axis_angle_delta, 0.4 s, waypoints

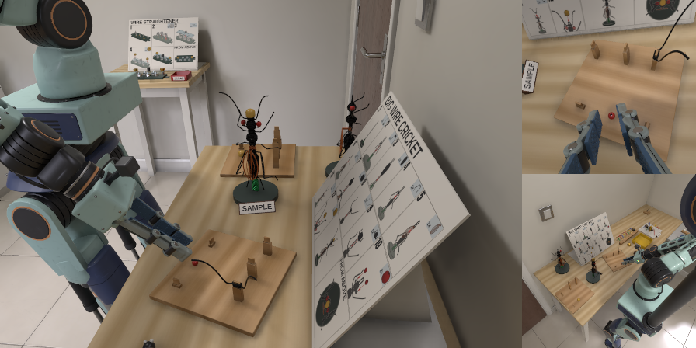R 305 -237 64, 63 17 -76, 26 -97 0, 25. Base. Camera 532 -727 489, -12 86 -49, 99 12 -5

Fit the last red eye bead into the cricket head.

position: 1.9 0.4 -2.9; rotation: -0.64 0.77 -0.05 0.7
base: 0.0 0.0 0.0
